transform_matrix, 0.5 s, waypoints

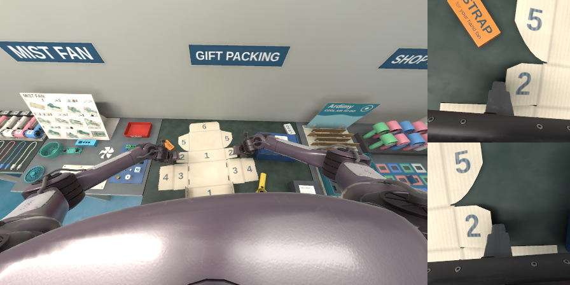R 491 -201 826, 28 9 -96, -4 -99 -10, 0. L 491 199 825, 28 -9 -96, 4 -99 10, 0. Base. Head -6 60. Camera 122 -6 1639, 49 -5 -87, -10 -99 0
right matrix: 0.959 -0.037 0.280 0.491 -0.064 -0.994 0.087 -0.201 0.275 -0.101 -0.956 0.826; gripper: 0.000
left matrix: 0.959 0.039 0.281 0.491 0.066 -0.994 -0.087 0.199 0.276 0.103 -0.956 0.825; gripper: 0.000
base: 0.000 0.000 0.000
head: -0.100 1.051

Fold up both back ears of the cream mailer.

right matrix: 0.957 -0.064 0.284 0.491 -0.097 -0.990 0.102 -0.197 0.274 -0.125 -0.953 0.830
left matrix: 0.958 0.065 0.281 0.490 0.097 -0.990 -0.103 0.194 0.271 0.126 -0.954 0.829
head: -0.099 1.050
